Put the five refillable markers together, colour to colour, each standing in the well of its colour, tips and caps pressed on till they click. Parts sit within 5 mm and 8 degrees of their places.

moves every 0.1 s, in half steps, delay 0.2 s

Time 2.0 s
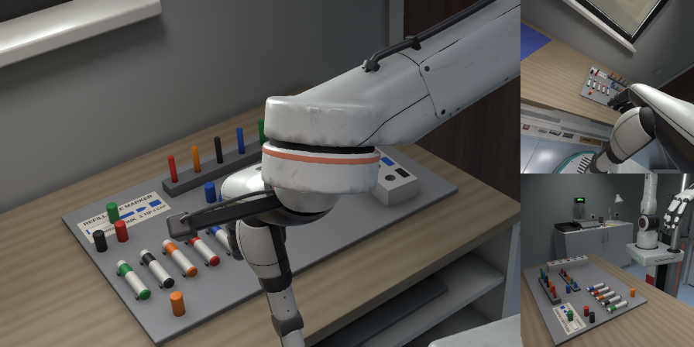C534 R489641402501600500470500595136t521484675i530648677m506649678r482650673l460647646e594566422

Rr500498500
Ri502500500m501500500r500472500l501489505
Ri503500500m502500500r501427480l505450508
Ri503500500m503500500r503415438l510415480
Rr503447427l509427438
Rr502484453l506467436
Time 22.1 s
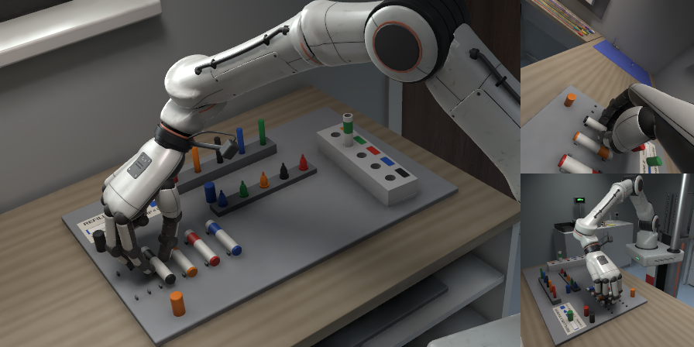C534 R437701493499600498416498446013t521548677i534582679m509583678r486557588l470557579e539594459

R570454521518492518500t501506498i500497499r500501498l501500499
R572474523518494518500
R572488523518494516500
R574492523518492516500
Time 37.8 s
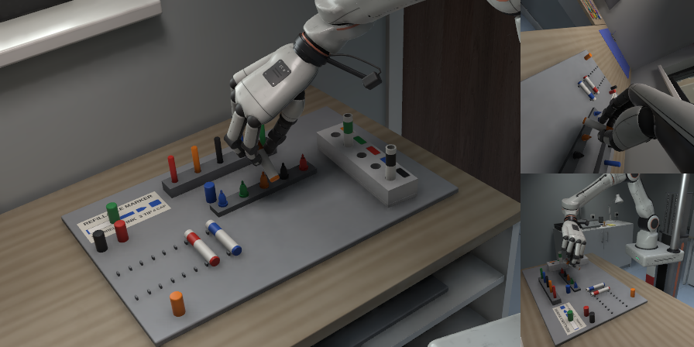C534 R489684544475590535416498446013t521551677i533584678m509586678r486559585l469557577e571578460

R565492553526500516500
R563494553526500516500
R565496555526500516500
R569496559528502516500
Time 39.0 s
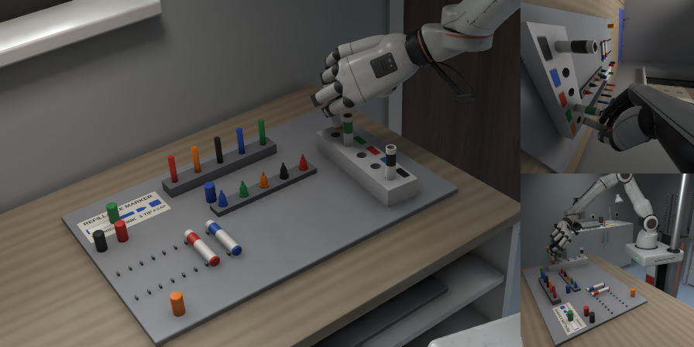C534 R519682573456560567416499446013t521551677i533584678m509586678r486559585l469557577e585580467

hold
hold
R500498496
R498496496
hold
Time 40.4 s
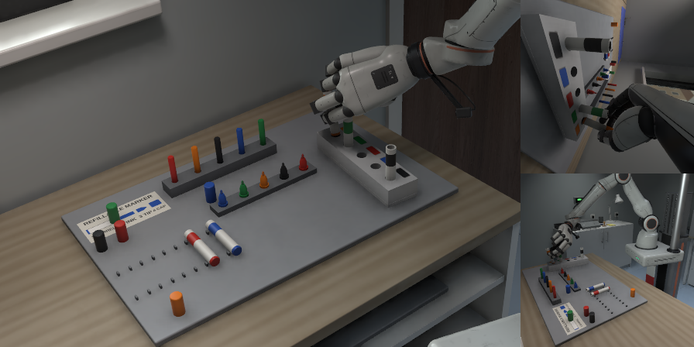C534 R518686573454556569416497446013t522551677i533584678m509586678r486559585l469557577e584582471

R504502496506500504500
R508506488512500508500
R510506486518500512500
R510510486518500512500
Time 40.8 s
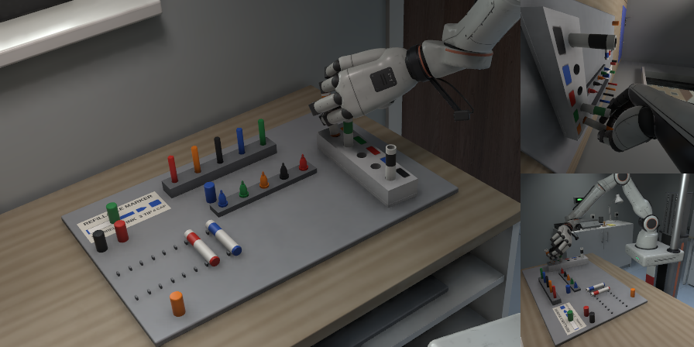C534 R518687574452552571416497445013t522551677i533584678m509586678r486559585l469557577e585582471

R508512488516500512500
R506516492510500508500
R504518494506500504500
R502516496500500500500
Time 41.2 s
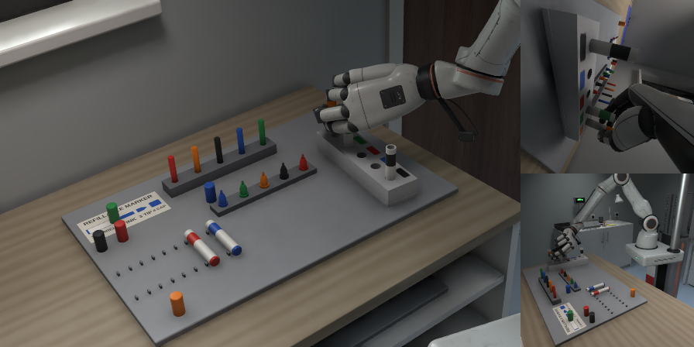C534 R519689572449540576416497446013t522551677i533584678m509586678r486559585l469557577e586584473

R502514498496500496500
hold
hold
hold
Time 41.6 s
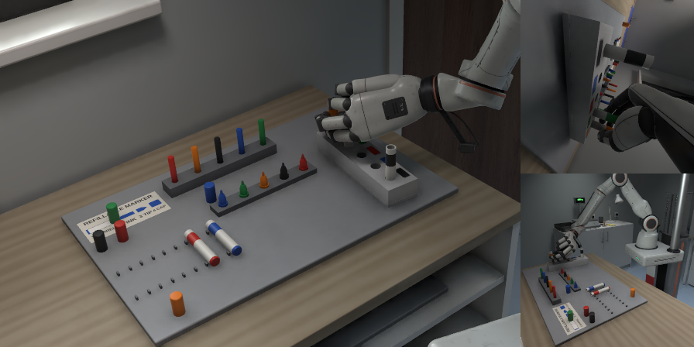C534 R520693571449541576416498445013t522551677i533584678m509586678r486559585l469557577e586585475

Rt500504499i500498499
Rt500501500i500499500m500499500
Rt500499500i500501500m500501500
Rt500499500m500502500
Rt500498500i500502500m500502500
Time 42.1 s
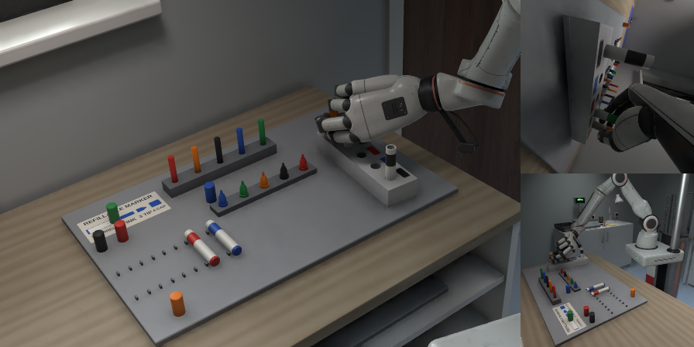C534 R520693571449541576416498445014t522550677i534585678m509586678r486559585l469557577e586585475

Rt500498500i500503500m500503500
Rt500496500i500504500m500503500
Rt500496500i500502500m500501500r500500503l500500502
Rm500499500r500498504
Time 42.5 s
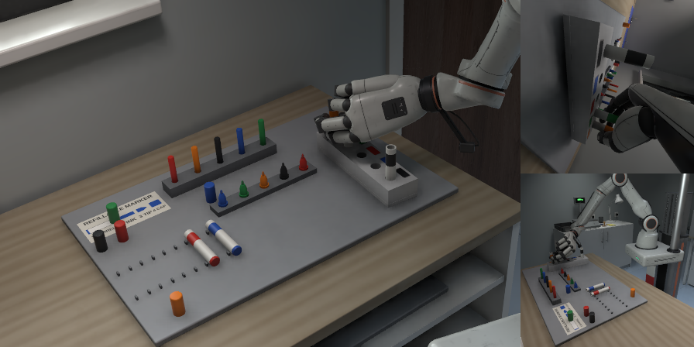C534 R520693571449541576416498445020t521547677i534588678m509589678r486559585l469557577e586585475

Ri500499500r500497505l500499502
R504496494t500500499r500498504l500500502
R514482478r500500503l500500502
R523464464r500501502l501500502
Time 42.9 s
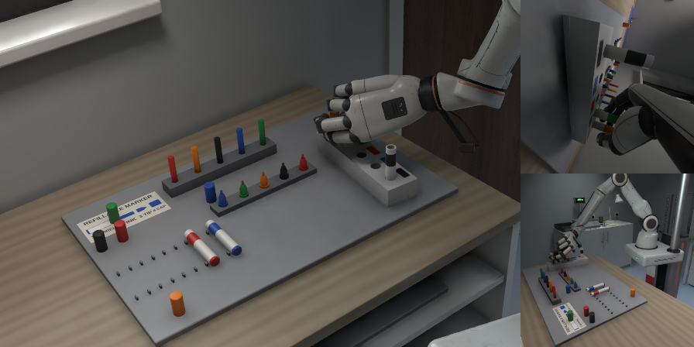C534 R520693571449541576416498445023t521544677i534588678m509589678r486556590l469556579e586584474

R520446468494500496500r500501502l501500502
R504440478488500492500t500499500i500502500m500501500r500501502l501500502
R476446472482498488500l500500502
R451454455478498486500t500499500i500501500l500499502
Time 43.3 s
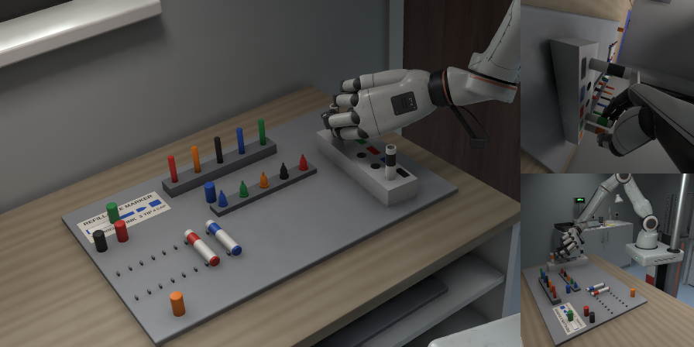C534 R523683565450545574416497445023t521544676i534588678m509589678r486557593l470557582e587577464

R435462443476500484500
R429468437476500484500l501499501
R427472437476500484500
R433476441478498484500
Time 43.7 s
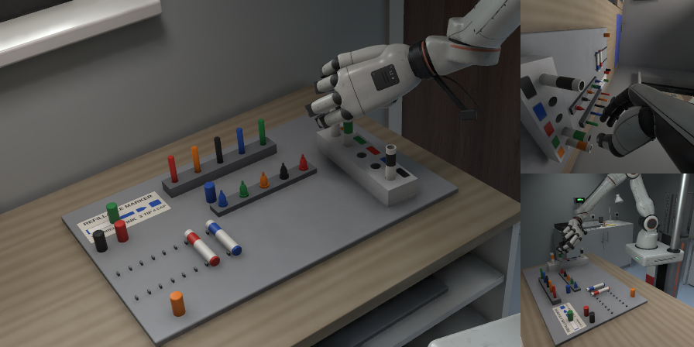C534 R512677555455561566416497445025t521543677i534590678m509589678r486557594l469556584e584572451

R437478443478498486500
R439482445478500488500
R439484447478500488500
R441484451480498488500
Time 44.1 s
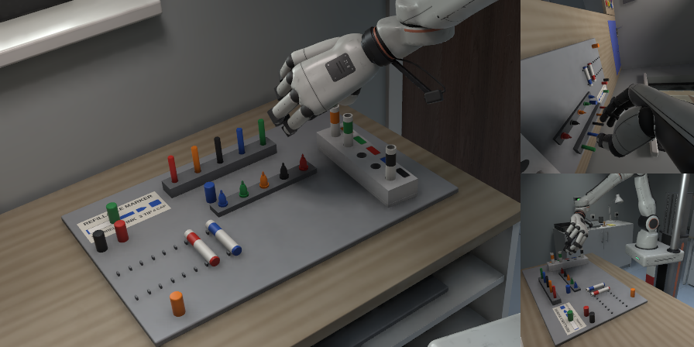C534 R498673542463576554416498446025t521543676i534589678m509590678r486557594l470555585e580570445

R439486449480498488500
R439488447478498488500
R437494445478498488500
R433498443478500486500
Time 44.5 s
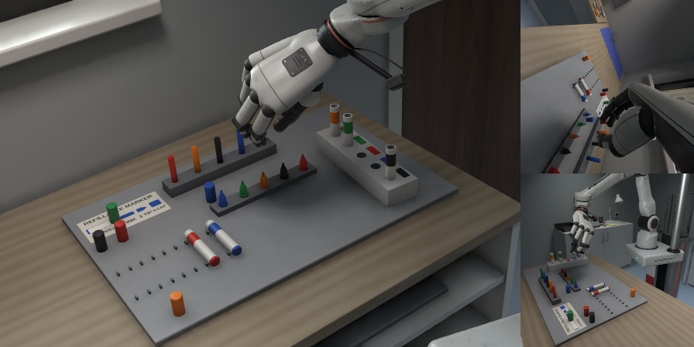C534 R485671530472587541416499446025t521543676i534589678m509590678r486557594l470555585e576571445

R429508439476500486500
R427516439474500486500
R429534441472500484500
R435552447472498484500
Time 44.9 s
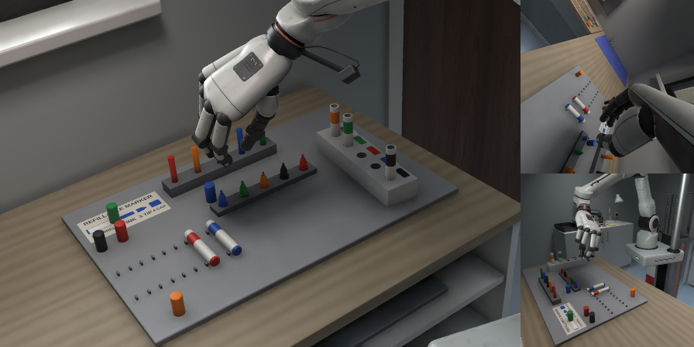C534 R468673515484596522416499446025t521543676i534589678m509590678r486557594l470555585e566574449

R447572459472498484500
R462584473474500486500
R478582484480500490500
R492568494488500494500
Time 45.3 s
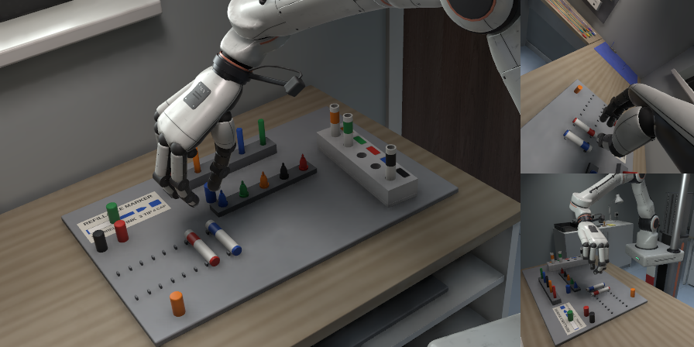C534 R457686506496600504416499445025t521543676i534589678m509590678r486557594l470555585e551585459

R500538498
hold
hold
R502496500
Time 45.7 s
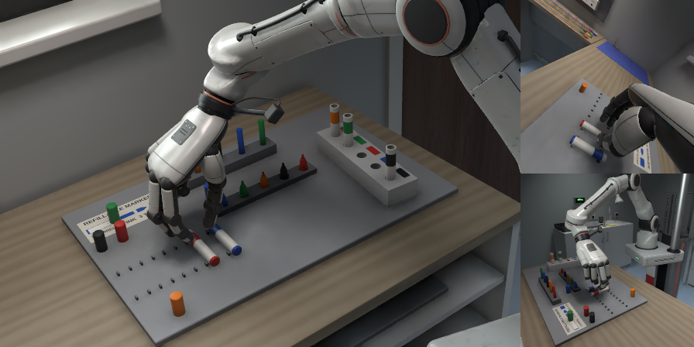C534 R455698504501600496416499445025t521543676i534589678m509590678r486557594l470555585e547591463

hold
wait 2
R504498500
hold
hold
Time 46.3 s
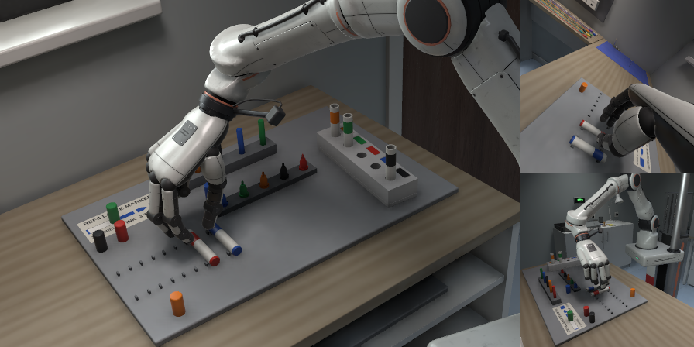C534 R455698504500600497416498445025t521543676i534589678m509590678r486557594l470555585e547590463

hold
R502510500498502500500
R502524502
R502532502
R502530498
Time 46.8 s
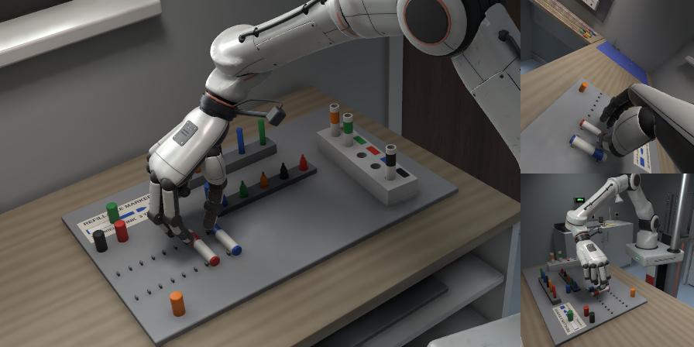C534 R455701505500600496416498446025t521543676i534589678m509590678r486557594l470555585e546592464

R504522498
R502512498t500502500i500497500m500496500
Rt500504501i500494500m500494500
R502502498i500494500m500494500
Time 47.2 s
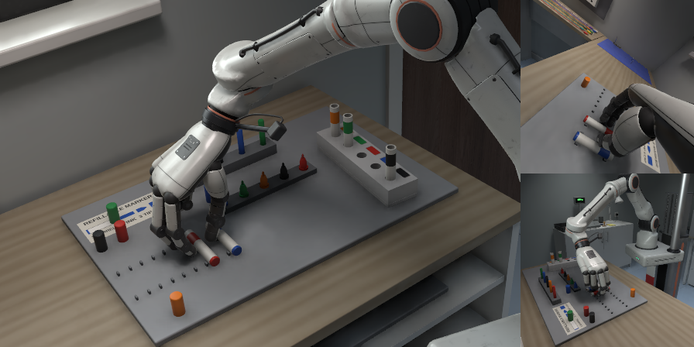C534 R455706505500600496416498446023t521545676i534589678m509589678r486557594l470555585e545593465

Rt500505500i500494500m500494500
Rt500508499i500499499m500499499
Rt500508499
Rt500504499i500497499m500497499
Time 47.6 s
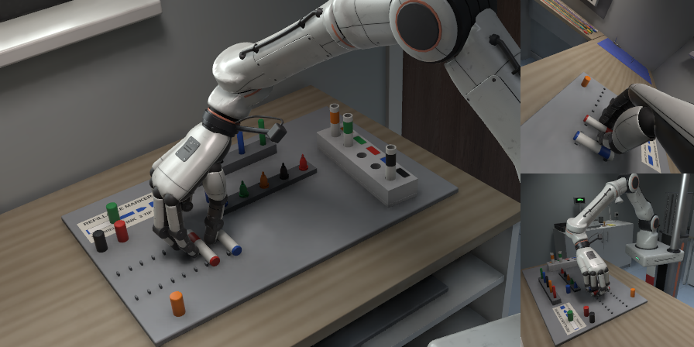C534 R455706505500600496416498446015t521547677i534583679m509584679r486557594l470555585e545594465

R504500498t500505498i499494499m500494498r500500497l500500498
R502494498r500500496l501500496
R504482500r500500496
R504462502t500506498m499496499r500500496l501501496
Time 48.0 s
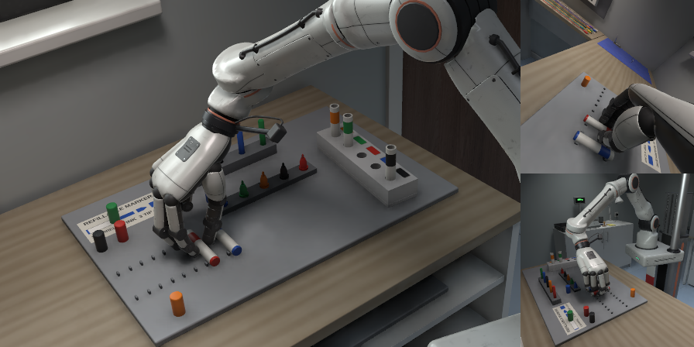C534 R455706505500600496416498446013t521549677i534583678m509583678r486557592l470555583e545593465

R508444504504500504500
R526438512514500510500i500498499r500501497l500501497
R548442519522500514500
R562454529528500518500r499501498l500501499
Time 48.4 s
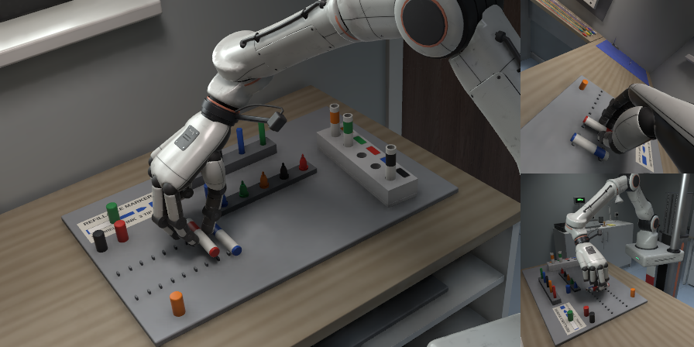C534 R456697506498600498416498446012t521548677i534582678m509582678r486557588l470556579e550588462

R567470533528500518500
R567484533526500516500
R562490531524500514500
R558492529522500514500
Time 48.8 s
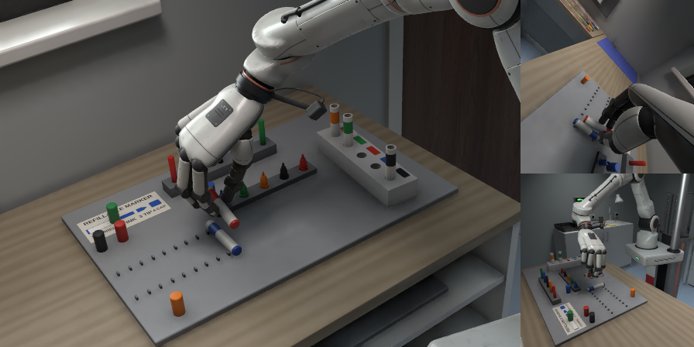C534 R470689514483596521416497446012t521548677i534582678m509582679r486558586l469558577e564577453

R556494529522500512500
R556494529522500512500
R554494527522500512500
R554494527522502512500
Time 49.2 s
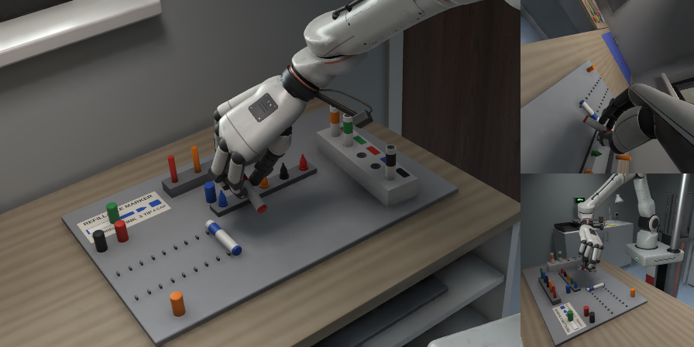C534 R480687521475590535416498446012t521549677i534582678m509582679r486558586l469558577e572572448

R552494527520500512500
R552494527520500512500
R552494529522500512500
R554496529522500512500
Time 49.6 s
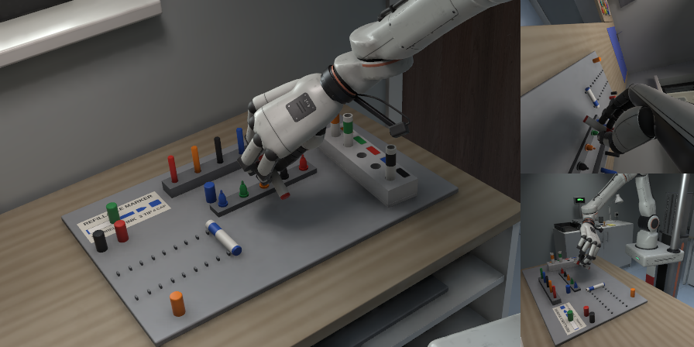C534 R490686528466581549416498446012t521549677i534582678m509582679r486558586l469558577e578570444

R556496531522500514500
R561496533526502516500
R563496535526502516500
R569496539528500516500
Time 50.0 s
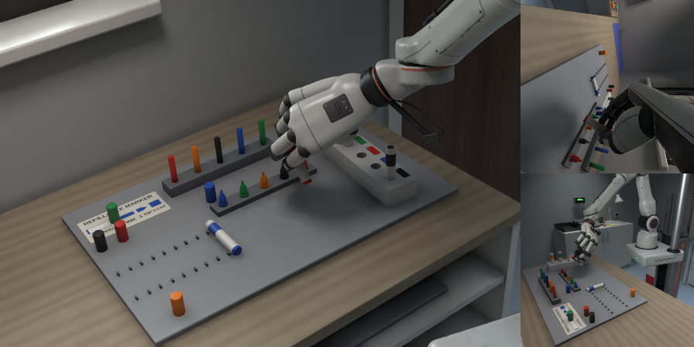C534 R502684535459567562416498446012t521549677i534582678m509582679r486558586l469558577e583570444

R575496545530500518500
R575498547532502520500
R573502545530502518500
R563508539522500514500
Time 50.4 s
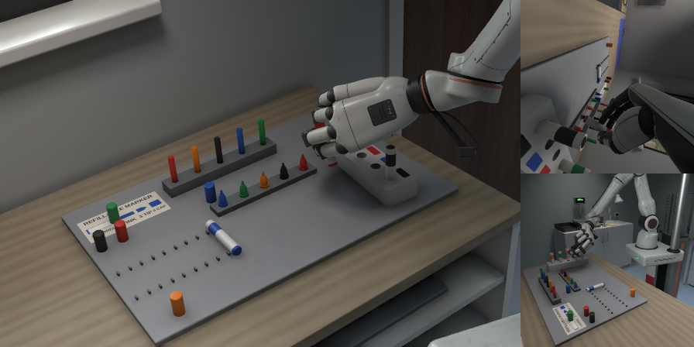C534 R517682545451546574416499446012t521549677i534582678m509582679r486558586l469558577e587571451

R553510533516500508500
R530508520508502504500
hold
hold
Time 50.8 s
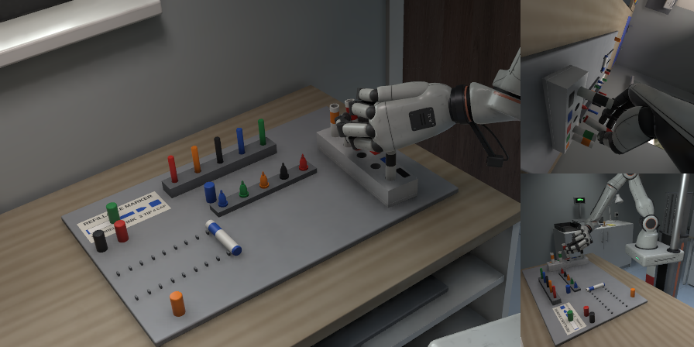C534 R529682553448529580416499446012t521549677i534582678m509582679r486558586l469558577e591575460

hold
hold
hold
R500500498
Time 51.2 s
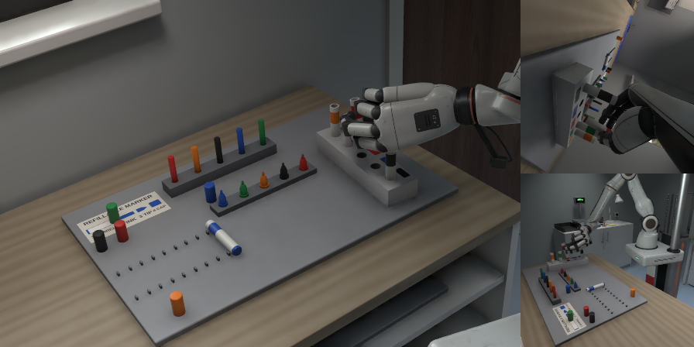C534 R529683553448529581416499446012t521549677i534582678m509582679r486558586l469558577e590575460

hold
hold
R500498498
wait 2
R500508496
R498518494498498498500
R498518496
R498512498498500498500
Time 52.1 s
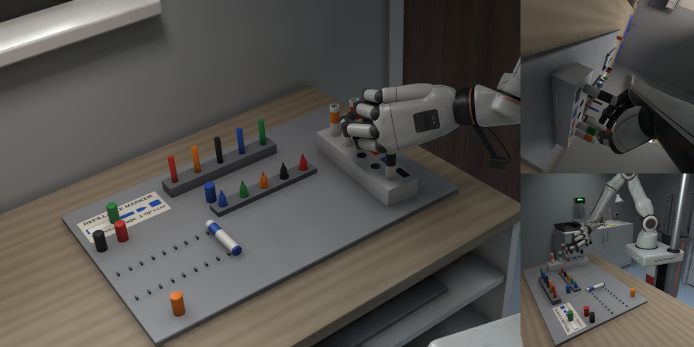C534 R529684553448529580416499446012t521549677i534582678m509582679r486558586l469558577e590576462

R496506502
R496504504500500500500
R498502504502500502500
R502504498504500504500
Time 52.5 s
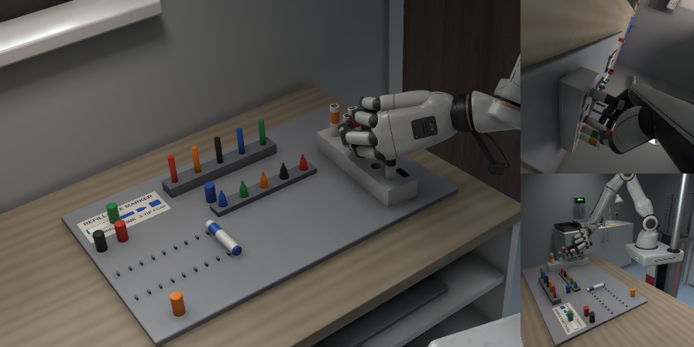C534 R528687553448531580416500446012t521548677i534582678m509583679r486558586l469558577e590577463

R506506490512500508500
R510510486518500512500
R510512488518500512500
R508512490516500510500
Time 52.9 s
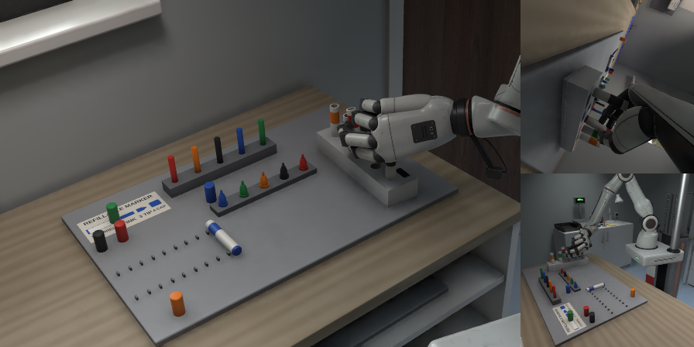C534 R528688552447524581416499446012t521549677i534582678m509583679r486558586l469558577e590579467

R504508494
R502506496
R502506498498500500500
R502510496
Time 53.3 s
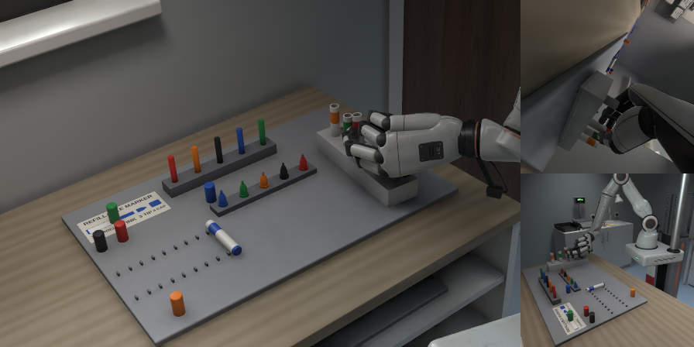C534 R530690551446514583416500446012t521549677i534582678m509582679r486558586l469558577e591582472

R502506496498500498500
hold
R500498498
hold
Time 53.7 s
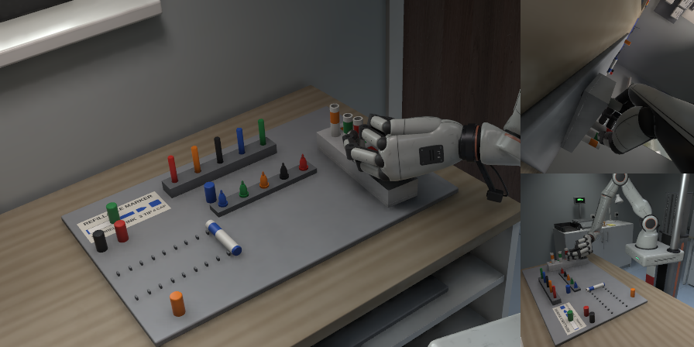C534 R530691551446515583416500446012t521549677i534582678m509582679r486558586l469558577e591583472

Rt501505499i499498500r500501499
Rt500502500i500499500m500499500r500500499
Rt500499500i500501500m500501500r500499500
Rt500499500i500502500m500502500r500500501
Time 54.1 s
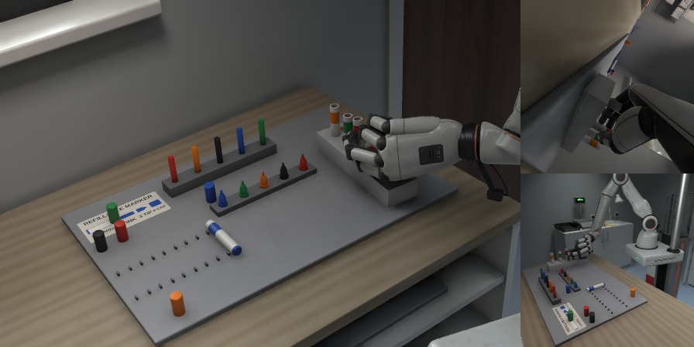C534 R530691551446516583416500446013t521548677i534582678m509582679r486558585l469558577e591583472

Rt500498500i500502500m500502500
Rt500498500i500503500m500503500
Rt500497500i500504500m500503500
Rt500499500m500504500r500500503l500499502
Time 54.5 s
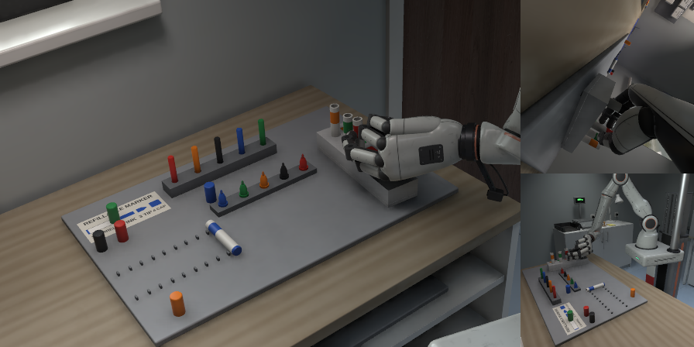C534 R530691551446516583416500446019t521545677i534585678m509586679r486558586l469558577e591583472

Rm500502499r500498504
Rt501500500i500501500r500498504l500500504
R504496496r500500503l500500502
R514480478r500500503l500500502
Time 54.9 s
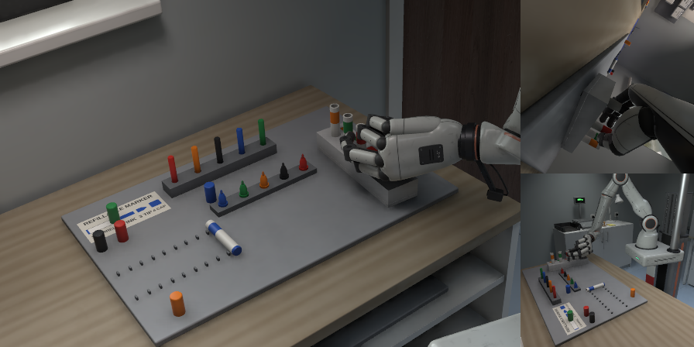C534 R530691551446516583416500446022t521545677i534588678m509588678r486556590l469557580e591583472

R521464460498500498500l501500502
R511460460492500494500r500500502l501500502
R488468470484500490500t500499500i500502500m500501500
R462482475476500484500l500499501
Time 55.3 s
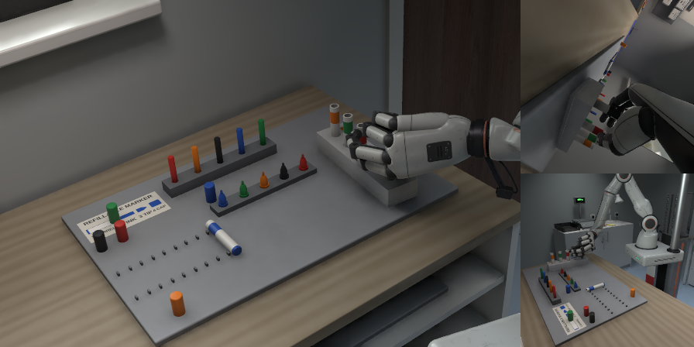C534 R532685544447521582416500446022t521545677i534588678m509588678r486557593l470557583e592577463

R444490471470500480500i500501500
R436496469468498480500l501499501
R438498469468498480500
R438500469468500480500
